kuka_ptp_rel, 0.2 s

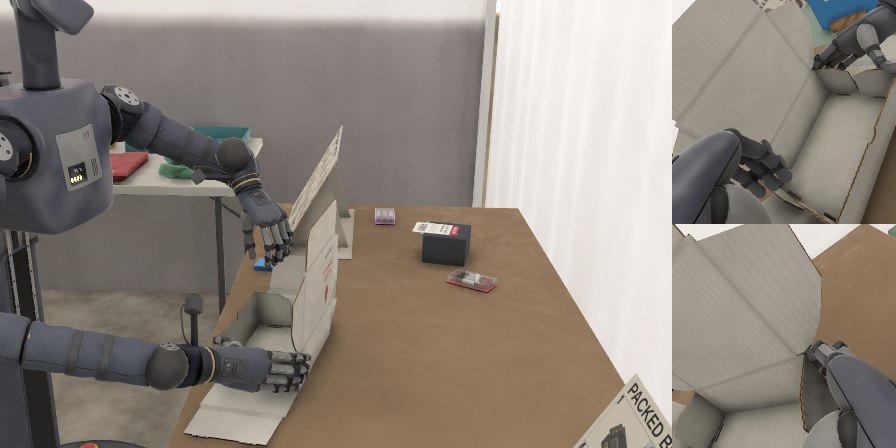R joints 34 50 -55 82 140 -29 -4, 571 -158 850, -7 95 -29, 99 4 -12, 96, tips 15 -36 106, 21 130 107, 4 130 108, -12 131 104, -30 124 85. L joints 52 34 -56 122 43 -82 37, 486 55 938, 3 -2 -100, -84 54 -4, 46, tips 15 -16 125, 21 -77 125, 4 -77 126, -12 -77 122, -28 -80 110. Torso joints 677. Base. Camera 1026 -1304 1516, -26 91 -33, 96 27 1

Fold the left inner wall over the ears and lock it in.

R: PTP_REL {A1 0.13, A2 -0.07, A3 -0.14, A4 -0.05, A5 -0.11, A6 0.07, A7 0.12}
L: PTP_REL {A1 0.63, A2 5.21, A3 2.95, A4 -0.42, A5 9.16, A6 4.31, A7 -10.23}
L: GRIP(45.2)
